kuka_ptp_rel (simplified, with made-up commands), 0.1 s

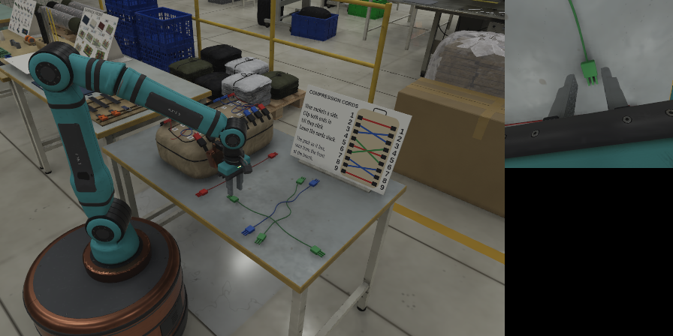R joints 25 -7 125 0 62 -137, 493 -200 55, 0 0 -100, -93 -38 0, 34. Camera 107 -1217 884, 34 76 -56, 91 -41 0

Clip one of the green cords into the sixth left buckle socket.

PTP_REL {A1 -0.10, A2 0.42, A3 0.76, A4 0.00, A5 -1.17, A6 0.10}
